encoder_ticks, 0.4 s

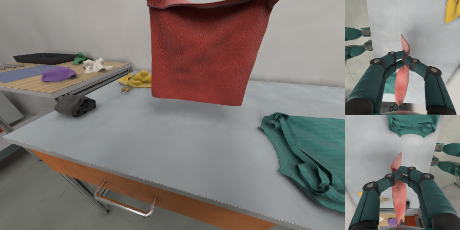R joints 98 36 -51 71 88 -114 -128, 520 -89 479, -1 0 -100, -100 -6 1, 0, tips 0 -12 144, 12 0 145, -12 1 147. L joints 104 50 -66 76 -79 105 55, 520 148 485, 0 -1 -100, 100 6 0, 0, tips 0 11 144, 12 -2 146, -12 -2 145. Torso joints 483. Base. Head 14 35. Camera 193 22 411, 79 20 -58, 25 -97 0
3165,2463,1473,2856,3051,753,594,0,0,-12,144,12,0,145,-12,1,147,3229,2612,1302,2914,1148,3239,2669,0,0,11,144,12,-2,146,-12,-2,145,483,0,0,2048,2211,2452

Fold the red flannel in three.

3167,2524,1376,2884,3104,836,588,1,0,11,132,12,-17,135,-12,-20,134,3225,2578,1262,2900,1143,3191,2656,0,0,-12,131,12,17,134,-12,16,135,482,0,0,2048,2211,2453
